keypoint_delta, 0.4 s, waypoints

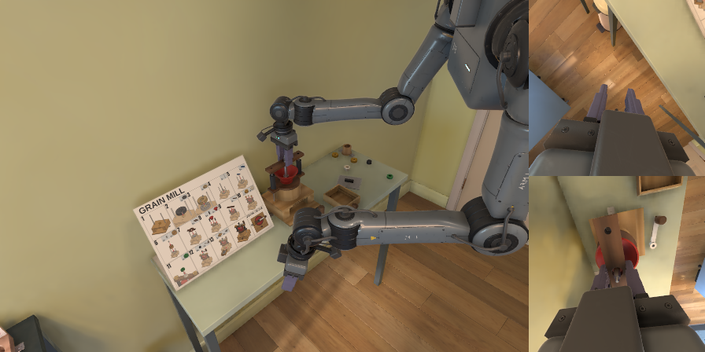R 17 689 1027, 0 100 0, 63 0 -77, 31. L -1 741 538, -25 97 5, 19 0 98, 34. Base. Camera 908, -5 59 80, 100 9 0

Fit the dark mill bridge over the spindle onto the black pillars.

R501511499506499493493499509 L499500500501501500501501500
